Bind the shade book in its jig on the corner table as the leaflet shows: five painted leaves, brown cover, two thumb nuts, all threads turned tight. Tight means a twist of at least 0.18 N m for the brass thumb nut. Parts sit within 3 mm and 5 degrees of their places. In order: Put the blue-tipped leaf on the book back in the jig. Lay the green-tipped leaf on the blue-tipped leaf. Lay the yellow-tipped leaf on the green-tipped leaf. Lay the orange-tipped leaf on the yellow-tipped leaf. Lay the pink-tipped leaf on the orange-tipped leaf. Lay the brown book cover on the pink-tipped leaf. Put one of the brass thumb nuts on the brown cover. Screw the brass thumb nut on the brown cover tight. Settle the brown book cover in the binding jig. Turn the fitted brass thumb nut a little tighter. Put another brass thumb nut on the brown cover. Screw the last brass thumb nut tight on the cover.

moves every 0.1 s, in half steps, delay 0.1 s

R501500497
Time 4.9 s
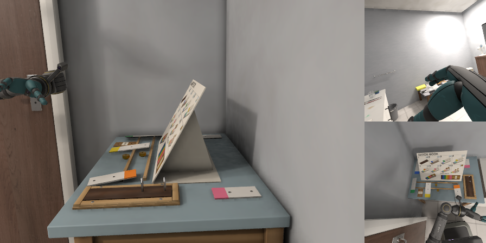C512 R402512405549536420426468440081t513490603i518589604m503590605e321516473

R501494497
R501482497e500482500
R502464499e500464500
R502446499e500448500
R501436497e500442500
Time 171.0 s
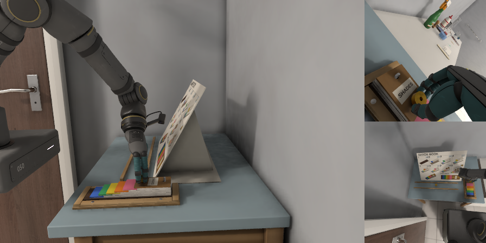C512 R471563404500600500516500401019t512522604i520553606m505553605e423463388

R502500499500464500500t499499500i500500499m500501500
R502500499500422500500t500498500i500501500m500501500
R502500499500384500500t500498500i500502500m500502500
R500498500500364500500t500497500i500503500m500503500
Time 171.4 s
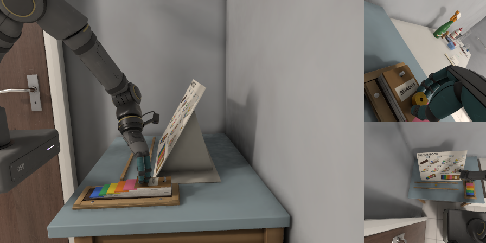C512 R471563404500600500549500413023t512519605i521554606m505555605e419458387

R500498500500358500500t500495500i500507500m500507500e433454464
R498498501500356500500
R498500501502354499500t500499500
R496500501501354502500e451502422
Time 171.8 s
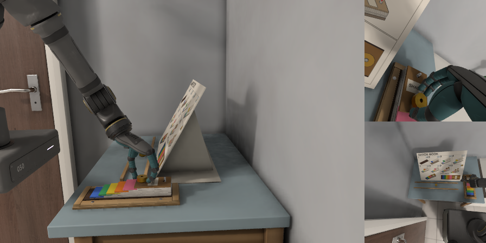C512 R472563404501600500597499477033t512515605i521561606m505561605e409452381

R494502500501354502500
R496500500500354500500
R499500496502354499500
R500498496502356499500
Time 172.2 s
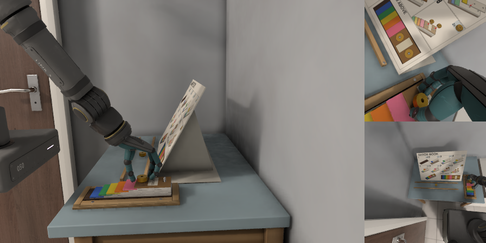C512 R471563405500600500582500558033t512516605i521561606m505561605e404457367

R500500494500356500500
R500500496500356500500
R499500496500356500500
R499500498501356502500
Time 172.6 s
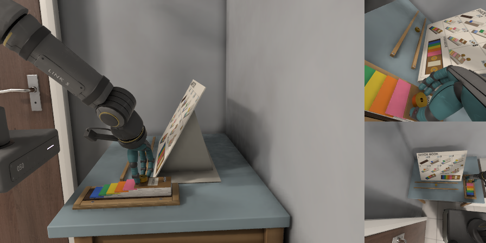C512 R470563405501600499512500599033t512516605i521561606m505562605e410469360

R499500498501356502500
R502500499501354502500
R502500499501380502500
R502500499498424501500
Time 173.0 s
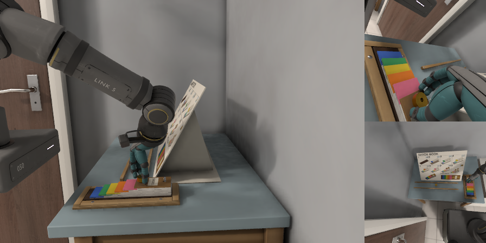C512 R470563404500600501436500577033t512516605i521561606m505562605e423480366

R500500500498468501500
hold
hold
hold
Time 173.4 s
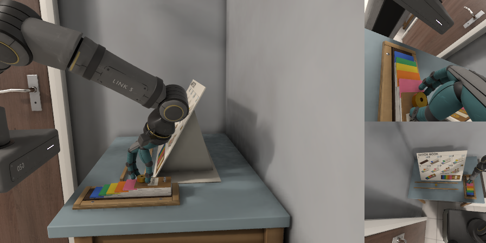C512 R470563404500600500426500567033t512516605i521561606m505562605e425481369

hold
Rt501504500i499495500m500497500
Rt501507500i499493500m500495500
hold
Rt500505500i500493500m500495500
Rt500499500m500495500
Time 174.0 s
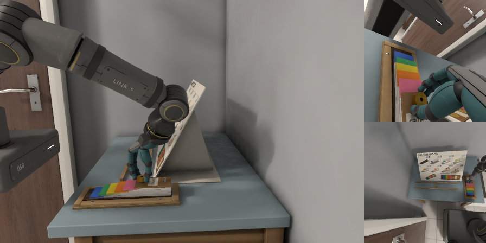C512 R470563404500600500426500567022t513521605i520555606m505557605e425481369

Ri500498499m500495500
Rm500495500
Rt500508498i499495498m500499499
Rt501514497i499492499m500498498
Rt501515497m500498498
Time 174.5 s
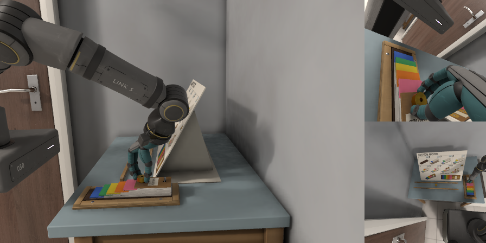C512 R470563404500600500426500567020t513521604i520553605m505553605e425481369

R500498500500508500500t501513497i499493498m500497498
R500500500500544500500
R500500500500588500500i499492497m500496498
R502500499500620500500m500496499
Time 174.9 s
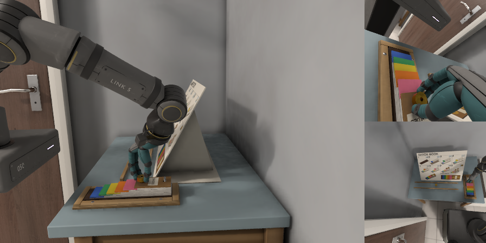C512 R470563404500600500440500580018t511522604i520553606m505553604e422479366

R502498499502634499500t503514497m500495499
R502498499502638499500t504515496i498491497m500495498
R502498499502640499500t505516495m500494498
R500500500500640500500i498490497
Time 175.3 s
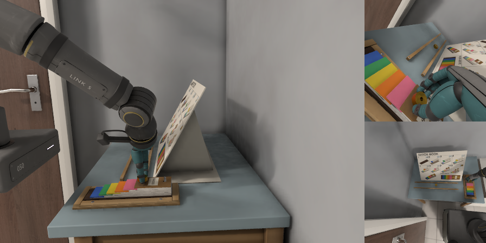C512 R471563405500600500514500599018t511522604i521552606m505553605e410469360

R500500500500640500500
R499500498500640500500m500495498
R499500498502640499500
R499500498500638500500e505442581
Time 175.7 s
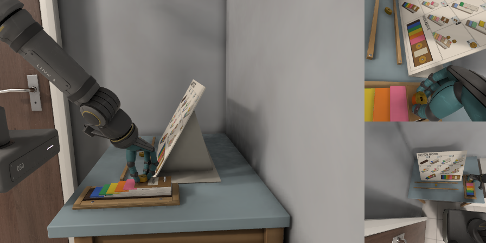C512 R471563405500600500581500558018t512522604i521552606m505553605e404458366

R499500498500638500500
R501500497498638501500
R500500496498640501500e542484587
R500498496497640499500
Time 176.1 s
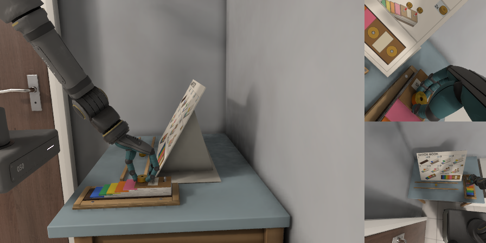C512 R471563404500600501598500482018t512522604i521552606m505552605e408451381

R499498496498640501500
R499500498498638501500t505516496e562538539
R498500501499630503500
R497500503499594503500
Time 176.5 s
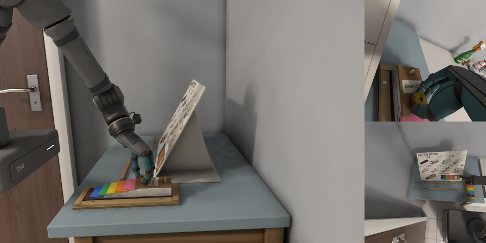C512 R471563403501600501556500417018t512522604i521552606m505552605e418456388

hold
R499500503
R500500500500504500500t504514496i498491497m500497499
Rt504512497i498492497m500498499
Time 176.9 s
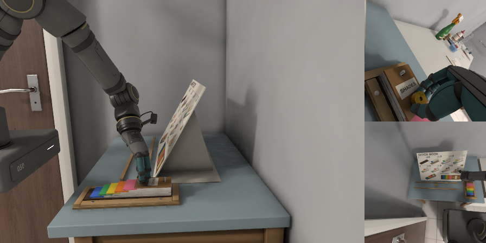C512 R471563404500600500537500407018t513522604i521553606m505552605e421459389

hold
Rt503509498i498494498
R502500499500494500500t501503500i499498500m500499500
R502498499500482500500t500499500i501500500m500501500
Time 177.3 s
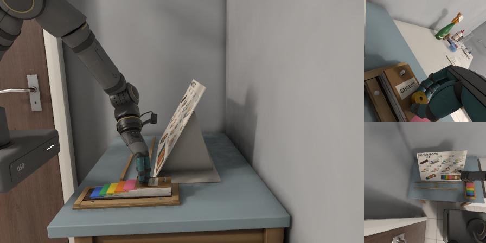C512 R471563404500600500537500407019t513522605i521553606m505553605e421459390

R502498499500444500500t500499500i500501500
R504500500500404500500t500498500i500502500m500502500e458466480
R502500499500374500500t500498500i500502500m500503500
R500500500500364500500t500495500i500507500m500506500
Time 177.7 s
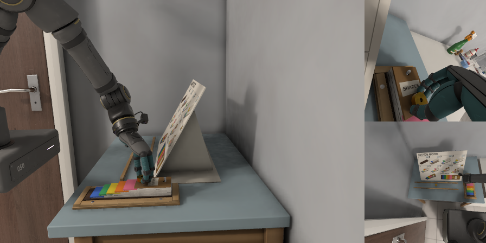C512 R472563404500600500573500432024t514519605i521555606m505555605e415454387

R498500501500360500500t499495499i500507499m500506500e445474450
R496500501501360502500t499495499i499506499m500505500
R496500501501358502500t499499499
R496500500501358502500t500502500i499501500
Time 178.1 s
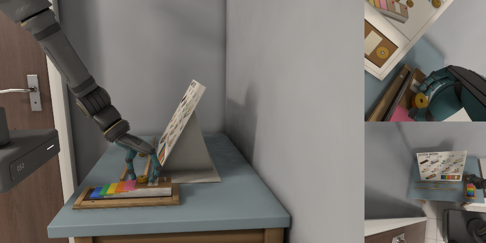C512 R471563405500600500600500506035t513514604i520562605m505561605e407452378

R497500499502358499500
R499500496502360499500e488570402
R500498496502360499500
R501498497502360499500
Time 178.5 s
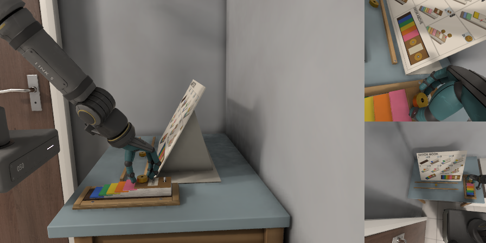C512 R471563405500600499564501577033t513516604i520562605m505562605e404461363

R501498497502358499500
R501500497500360500500
R501500497500360500500
R502500499501360502500
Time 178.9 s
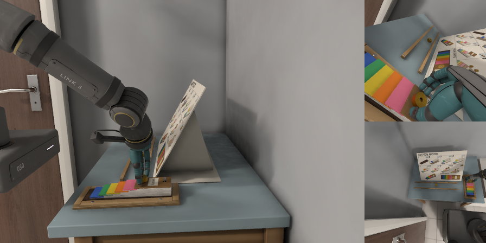C512 R471563404501600500488500599033t513517604i520562605m505562605e413474360

R500500500501360502500
R501500502499366503500
R501500502498404501500
hold
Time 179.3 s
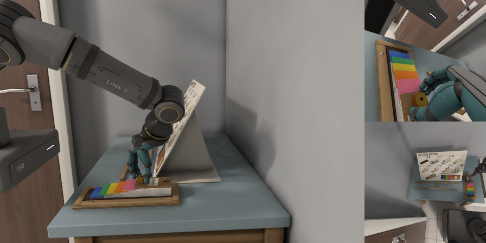C512 R471563404500600500423500564033t513517604i520562605m505562605e425482369

hold
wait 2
R500498500500500500500
Rt500502500i500498500m500498500
Rt500505500i500495500m500496500
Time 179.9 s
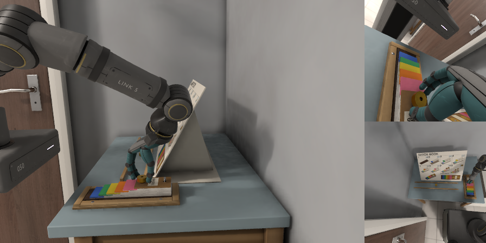C512 R471563404500600500419500558032t513517604i520562605m505561605e426483370

Rm500496500
Ri500495500m500496500
Rt499499500i500495500m500496500
R500500500i500495500m500496500
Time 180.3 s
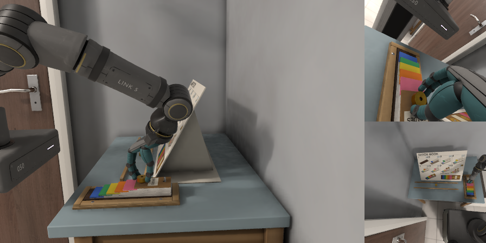C512 R471563404500600500419500558024t513520604i520556605m505556605e426483370

Ri500495500m500496500
Rt500499500i500499500m500496500
Ri500501500m500496500
Rt500502500i500498500m499500500
Rt501508499i499495499m500498499
Rt501512498i499493498m500496498
R502500499500506500500t501509498i499495498m500496498
R500500500500542500500t501509498i499494498m500496498
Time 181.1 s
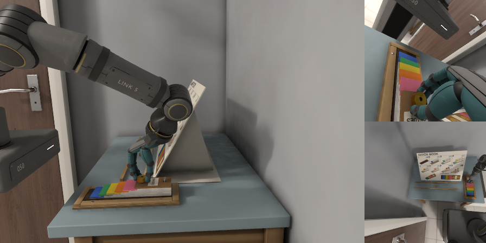C512 R471563404500600500419500558019t513521604i520553605m505553605e426483370

R500500500500586500500t501509498
R500500500500620500500
R502500499502632499500t501511497m500496498
R502500499502634499500t502512497i499493498m499495498
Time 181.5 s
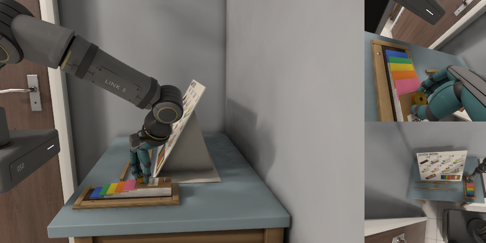C512 R471563404500600499454501589019t512521604i520552605m506552605e418477363

R500498500502636499500t502514497m499494498
R500498500503636501500i499492498
R500498500503636501500
R499500498502636499500
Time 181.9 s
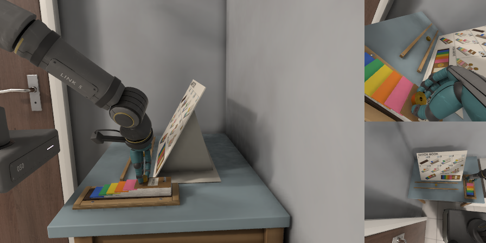C512 R471563405500600500530500595018t512521604i520552605m505552605e407466360

R499500498500636500500
R499500498500636500500
R499500498500634500500
R499500498500634500500e526450608
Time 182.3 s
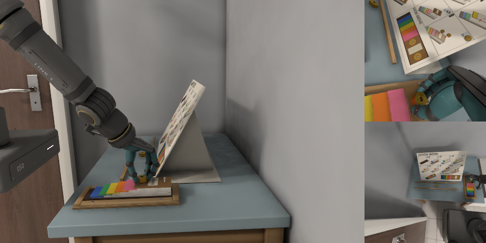C512 R471563404499600501589500546018t511521604i520552605m505552605e405455370

R501500497499634498500
R501500497498636501500e539486590
R499500498498630501500
R497500499499592503500t504514496
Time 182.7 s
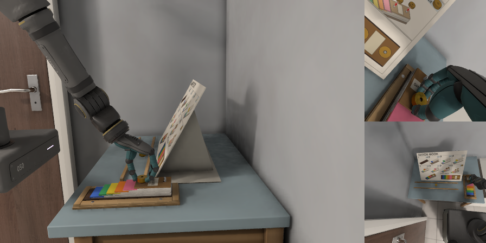C512 R471563404501600501596500471018t511521604i520551605m505552605e410451386

R496500500498550501500
R498500501498516501500t504512497i499495498m500495498
Rt503509498i499496499m500496499
R500500500t503511497i499495498m500495498
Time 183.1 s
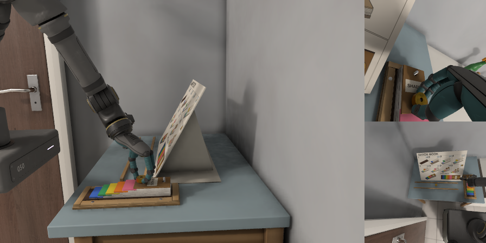C512 R471563404500600500582500442018t512521604i520551605m505553605e413452388

Rt503509498i499496499m500496499
R500500500500494500500t501503499i500499499m500498499
R500500500500482500500t500499500i500501500m500501500
R502500499500442500500t500498500i500501500
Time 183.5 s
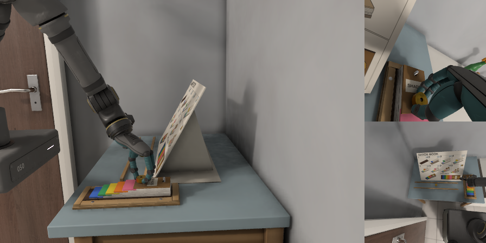C512 R471563404500600500584500445020t512520604i521552605m505553605e413452388

R503500501500402500500t500498500i500502500m500502500e468490456
R500500500500370500500t500498500i500502500m500503500
R497502499501358502500t499495500i500507500m500507500
R497502499501354502500i500508500
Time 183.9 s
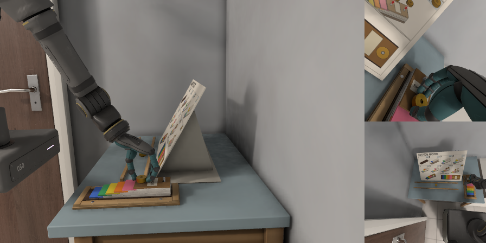C512 R471563405500600500600500505026t512517604i521555605m505557605e407451379

R497502499501352502500t500498500m500505500
R499500496502352499500t500502500e485582386
R500500494502354499500
R500498496502354499500
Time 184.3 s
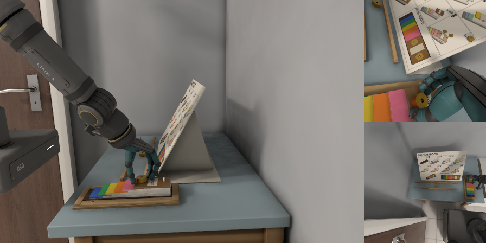C512 R471564405500600499562501579033t512516604i521561605m505562605e405463361

R501500497502354499500i499500500
R499500498502354499500
R499502498502354499500
R500502500500354500500
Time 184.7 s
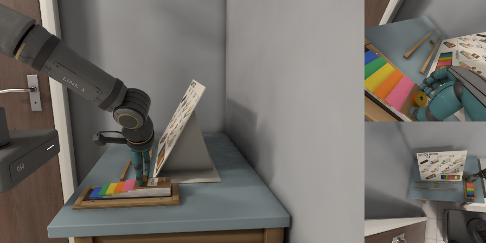C512 R471564404501600500483500598032t512517604i520561605m505562605e414476359

R500502500499360503500
R500500500499400503500
R500500500499446503500
hold
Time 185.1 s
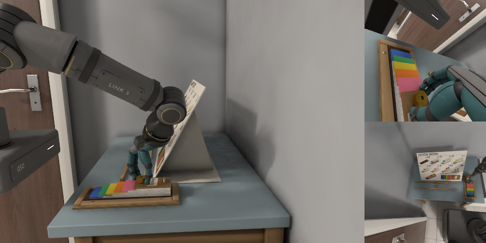C512 R470564404500600500427500569032t512517604i520561605m505562605e424484367

Rt501500500
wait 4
R501500502
hold
hold
Rt499500500
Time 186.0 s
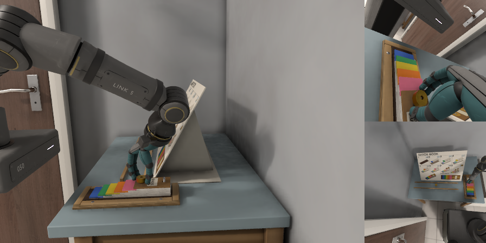C512 R471564404500600500426500568032t513517604i520561605m505562605e425484368

hold
hold
Rt499505500i500495500m500495500
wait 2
Rt500505500i500495500m500495500
Rt500505500i500495500m500495500
Ri501500500
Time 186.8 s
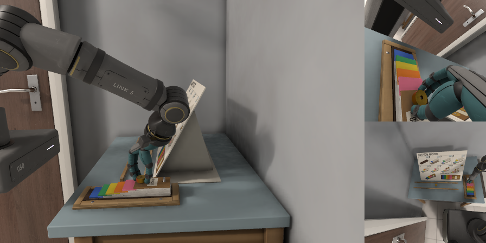C512 R471564404500600500426500568022t513521605i520556606m505555605e425484368

Rt500500499i500501500m500495500
Rt501510497i499494498m500496498
Rt502519494i498488497m500492496
Rt503527490i498485495m500489494
R500500500500512500500t502523493i499488497m500491496
R500500500500536500500t502522492
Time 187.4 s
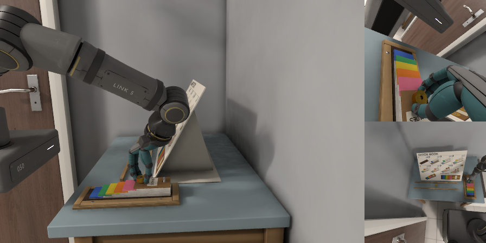C512 R471564404500600500426500568017t513523604i520555605m505552604e425484367

R500500500500558500500t502524491i498487496
R499502498500572500500t503526490m499490496
R499502498500574500500
R500500500500576500500t506525490
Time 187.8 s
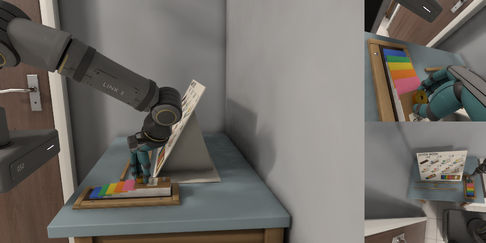C512 R471564404500600500451500587016t509524604i521554605m505552605e419480363

R500500500500574500500t508525490m500490495
R502500499501576497500
R500500500501562497500t508522492i498489496m500491496
Rt508523491i498488496
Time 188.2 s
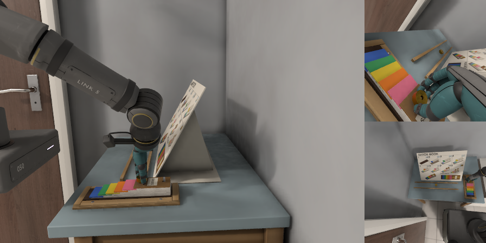C512 R471564404500600500493500600016t510524604i521554605m505552604e412474359

R500502500500516500500t508525490i497487495m500490495
hold
hold
hold
